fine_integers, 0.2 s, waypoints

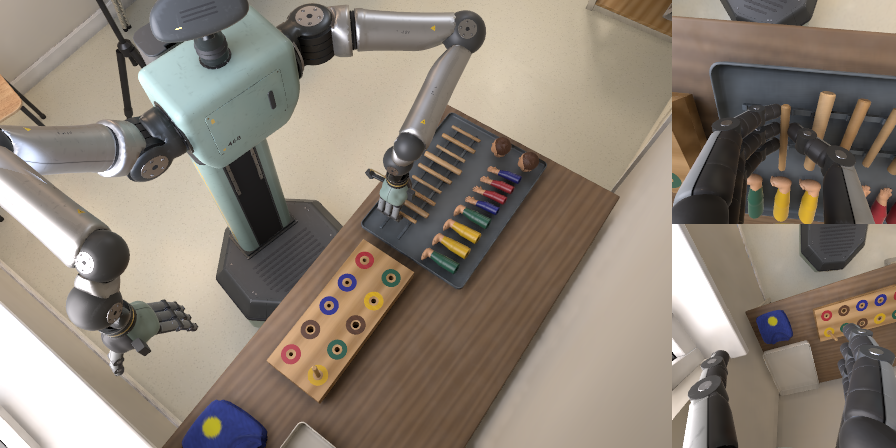R 431 -441 463, 0 0 -100, 0 100 0, 126, tips 0 -75 145, 23 74 147, 0 74 147, -23 74 147. L 376 239 44, 6 -4 -100, -22 98 -5, 5, tips 0 12 145, 23 -11 146, 0 -10 147, -23 -10 146. Base. Camera 882 -292 1454, -37 24 -90, 64 76 -6
43062,-44099,46275,-13,-31397,-10,12610,0,-7532,14508,2303,7366,14673,0,7366,14673,-2303,7366,14673,37624,23863,4379,-3371,30703,-760,523,0,1245,14500,2303,-1113,14629,0,-1048,14660,-2303,-1001,14650,0,0,0

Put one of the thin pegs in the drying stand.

43095,-44074,46262,-12,-31390,-26,12610,0,-7528,14510,2303,7360,14675,0,7360,14675,-2303,7360,14675,37633,23907,4519,-3372,30727,-737,0,0,528,14197,2303,-707,14453,0,-646,14469,-2303,-600,14452,15,-15,-3
